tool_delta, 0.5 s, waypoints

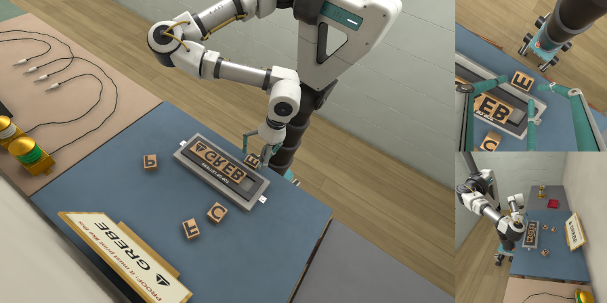R 199 720 477, 0 100 0, 83 0 -56, 60, tips 0 -65 200, 19 11 200, -19 11 199. Base. Camera 779, 9 81 57, 99 -11 0

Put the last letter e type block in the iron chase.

R504501511500500495501t500499500i500500500m500500500 B500500500
